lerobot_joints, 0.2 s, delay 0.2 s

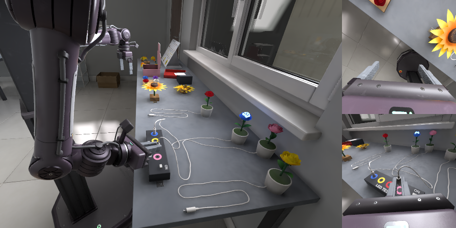R joints -36 48 -66 65 80 17 72, 139 -390 90, 93 6 -37, 6 -100 0, 10. L joints -16 0 3 112 6 -96 -9, 365 249 167, 0 0 -100, 0 -100 0, 110. Torso joints 904. Base. Camera -102 -720 456, 58 64 -50, 76 -65 5
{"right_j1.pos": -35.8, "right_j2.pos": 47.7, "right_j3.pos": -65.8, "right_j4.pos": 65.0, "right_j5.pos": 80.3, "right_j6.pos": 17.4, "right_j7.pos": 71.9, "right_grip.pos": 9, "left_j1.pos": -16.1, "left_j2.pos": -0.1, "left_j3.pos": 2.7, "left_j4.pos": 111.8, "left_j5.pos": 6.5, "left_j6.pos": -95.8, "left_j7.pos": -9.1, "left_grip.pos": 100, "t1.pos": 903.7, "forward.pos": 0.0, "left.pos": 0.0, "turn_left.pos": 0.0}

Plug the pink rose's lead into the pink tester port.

{"right_j1.pos": -36.6, "right_j2.pos": 41.0, "right_j3.pos": -57.8, "right_j4.pos": 57.5, "right_j5.pos": 75.7, "right_j6.pos": 24.4, "right_j7.pos": 72.4, "right_grip.pos": 0, "left_j1.pos": -16.1, "left_j2.pos": -0.1, "left_j3.pos": 2.6, "left_j4.pos": 111.7, "left_j5.pos": 6.5, "left_j6.pos": -95.8, "left_j7.pos": -9.1, "left_grip.pos": 100, "t1.pos": 904.0, "forward.pos": 0.0, "left.pos": 0.0, "turn_left.pos": 0.0}
